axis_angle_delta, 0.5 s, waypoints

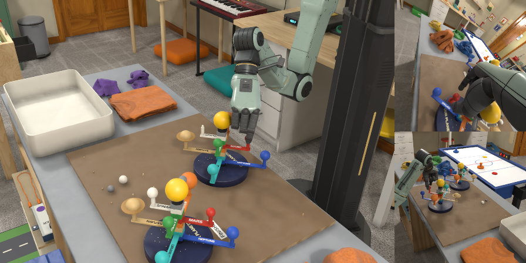R 393 316 919, 0 0 -100, 29 96 0, 21, tips 19 29 149, 20 84 149, 8 52 88, -13 48 79. Base. Camera 691 1274 1543, -13 -84 -53, -99 16 0

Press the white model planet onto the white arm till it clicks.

position: 5.5 5.3 3.9; rotation: 0.01 0.00 -1.00 17.6; gripper: 2.1; thumb: 0.0 0.0 0.0; index: 0.0 0.0 0.0; middle: -0.1 0.0 0.1; ring: 0.0 0.0 0.1
base: 0.0 0.0 0.0
